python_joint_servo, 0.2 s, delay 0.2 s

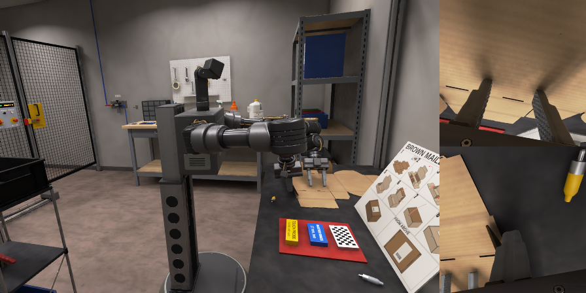R joints 99 38 -96 131 -70 -4 95, 441 -163 42, 15 25 -96, -99 6 -14, 0. L joints 82 10 -82 73 -63 8 61, 583 -59 18, -2 -59 -81, 100 -4 1, 51. Torso joints 661. Base. Camera 281 -1149 476, -13 96 -24, 99 13 -5
right.servo_j([1.730, 0.663, -1.684, 2.280, -1.226, -0.075, 1.662])
right.gripper.move(0.000)
left.servo_j([1.433, 0.171, -1.428, 1.274, -1.098, 0.147, 1.057])
left.gripper.move(0.051)
torso.move(0.661)
base.move(0.000, 0.000, 0.000)

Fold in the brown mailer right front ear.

right.servo_j([1.654, 0.714, -1.623, 2.091, -1.093, -0.017, 1.431])
left.servo_j([1.420, 0.162, -1.444, 1.262, -1.093, 0.134, 1.046])
